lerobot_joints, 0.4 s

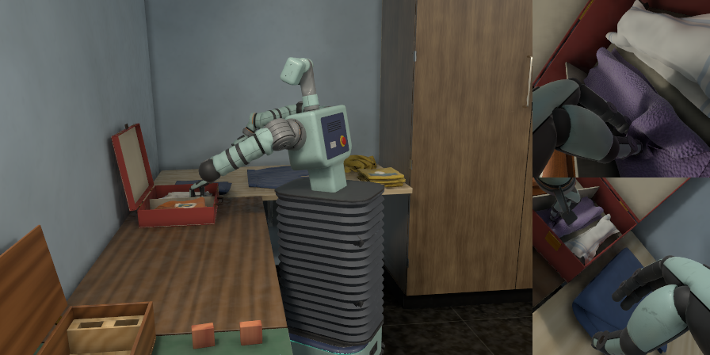R joints 88 63 -74 116 85 -63 59, 503 -90 183, -1 1 -100, 78 63 0, 36, tips 13 15 105, 17 64 106, 3 64 105. L joints 61 42 -63 96 63 -115 136, 556 183 21, 1 6 -100, -82 -56 -4, 0, tips 13 -31 106, 18 -44 106, 3 -42 106. Torso joints 206. Base. Camera -837 1815 625, 51 -83 -23, -85 -52 -3
{"right_j1.pos": 87.8, "right_j2.pos": 63.2, "right_j3.pos": -73.9, "right_j4.pos": 116.5, "right_j5.pos": 85.4, "right_j6.pos": -63.4, "right_j7.pos": 58.9, "right_grip.pos": 45, "right_thumb_x.pos": 12.8, "right_thumb_y.pos": 14.8, "right_thumb_z.pos": 104.7, "right_index_x.pos": 17.4, "right_index_y.pos": 63.8, "right_index_z.pos": 105.7, "right_middle_x.pos": 3.5, "right_middle_y.pos": 63.7, "right_middle_z.pos": 105.2, "left_j1.pos": 61.1, "left_j2.pos": 41.6, "left_j3.pos": -63.4, "left_j4.pos": 96.4, "left_j5.pos": 63.2, "left_j6.pos": -115.0, "left_j7.pos": 135.7, "left_grip.pos": 0, "left_thumb_x.pos": 13.2, "left_thumb_y.pos": -31.0, "left_thumb_z.pos": 105.6, "left_index_x.pos": 18.2, "left_index_y.pos": -44.1, "left_index_z.pos": 106.1, "left_middle_x.pos": 2.7, "left_middle_y.pos": -42.2, "left_middle_z.pos": 106.2, "t1.pos": 205.7, "forward.pos": 0.0, "left.pos": 0.0, "turn_left.pos": 0.0}

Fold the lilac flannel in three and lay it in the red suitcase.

{"right_j1.pos": 87.8, "right_j2.pos": 63.2, "right_j3.pos": -73.9, "right_j4.pos": 116.5, "right_j5.pos": 85.4, "right_j6.pos": -63.4, "right_j7.pos": 59.0, "right_grip.pos": 45, "right_thumb_x.pos": 13.0, "right_thumb_y.pos": 14.7, "right_thumb_z.pos": 104.9, "right_index_x.pos": 17.4, "right_index_y.pos": 64.0, "right_index_z.pos": 105.7, "right_middle_x.pos": 3.5, "right_middle_y.pos": 64.2, "right_middle_z.pos": 105.1, "left_j1.pos": 61.2, "left_j2.pos": 41.9, "left_j3.pos": -62.9, "left_j4.pos": 96.7, "left_j5.pos": 64.0, "left_j6.pos": -114.9, "left_j7.pos": 135.4, "left_grip.pos": 0, "left_thumb_x.pos": 17.2, "left_thumb_y.pos": -64.6, "left_thumb_z.pos": 87.8, "left_index_x.pos": 15.5, "left_index_y.pos": -21.2, "left_index_z.pos": 94.1, "left_middle_x.pos": 4.3, "left_middle_y.pos": -30.1, "left_middle_z.pos": 99.1, "t1.pos": 205.6, "forward.pos": 0.0, "left.pos": 0.0, "turn_left.pos": 0.0}
